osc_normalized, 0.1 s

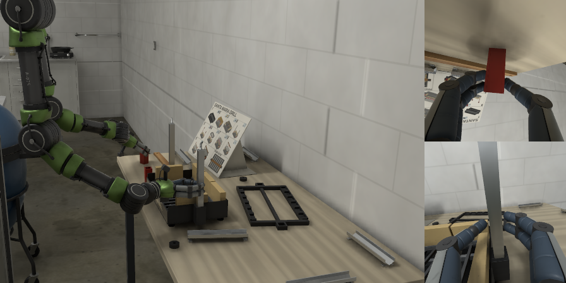R 580 -275 151, 100 -5 0, -5 -100 0, 29, tips 0 -23 145, 12 23 146, -12 23 146. L 526 471 61, 70 36 -62, -45 89 1, 24, tips 0 20 144, 12 -21 147, -12 -20 147. Base. Camera 134 -1739 728, 31 91 -26, 95 -31 2

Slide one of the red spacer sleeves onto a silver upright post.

[0.000, 0.000, 0.000, 0.000, 0.000, 0.000, 0.50, 0.000, 0.000, 0.000, 0.000, 0.000, 0.000, 0.000, 0.000, 0.000, 0.000, 0.000, 0.000, 0.000, 0.000, 0.000, 0.86, 0.000, 0.000, 0.000, 0.000, 0.000, 0.000, 0.000, 0.000, 0.000, 0.000, 0.000, 0.000]
